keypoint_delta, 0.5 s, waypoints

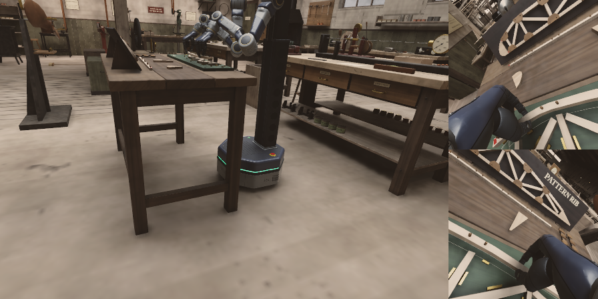R -248 137 2009, 0 100 0, -97 0 -24, 2, tips 15 34 124, 16 57 125, 7 45 62, -10 42 56, -22 42 51. L -136 136 1724, 0 100 0, 77 0 64, 2, tips 15 -33 124, 16 -56 126, 6 -45 63, -10 -43 56, -22 -42 51. Base. Camera 1067, 2 40 92, 100 -5 0

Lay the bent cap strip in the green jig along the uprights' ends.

R500512503495501501504501503t502519493i503481492r500500500l501499500 L500513503497501499504501505t505478492i504521491m500500500r500500500l500500500 B500500500
